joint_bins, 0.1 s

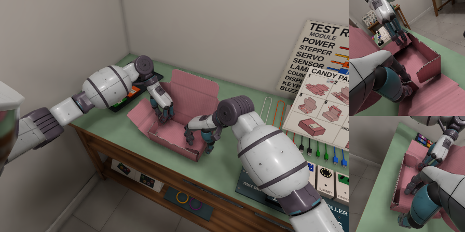R joints 67 35 -54 106 68 -77 -19, 630 -31 887, -5 -12 -99, 26 96 -12, 63, tips 22 19 153, 30 96 155, 5 109 154. L joints 63 33 -36 79 84 -90 -70, 720 193 848, -4 -2 -100, 13 99 -2, 0, tips 22 -50 152, 32 -66 154, 6 -66 153. Torso joints 491. Base. Camera 151 -162 1558, 62 31 -72, 46 -89 1

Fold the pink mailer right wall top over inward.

128 127 128 132 119 124 146 115 128 130 128 128 127 128 128 128 128 128 128 128 128 128 128 128 0 128 128 128 128 128 128 128 128 128 128 128 128 128
